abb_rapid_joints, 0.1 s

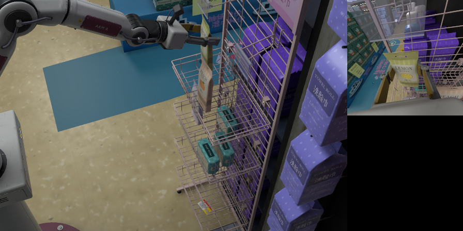R joints -9 34 94 2 -12 -4, 802 117 426, 89 13 -44, 16 -99 3, 62. Camera 353 -882 1343, 20 61 -77, 94 -34 -3
MoveAbsJ [-8.6,34.2,93.8,2.3,-12.2,-4.0], vmax, fine, tool0;
g_MoveTo 61.6;

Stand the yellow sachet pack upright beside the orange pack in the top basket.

MoveAbsJ [-11.4,33.8,99.2,16.0,-16.2,-14.3], vmax, fine, tool0;
g_MoveTo 61.3;
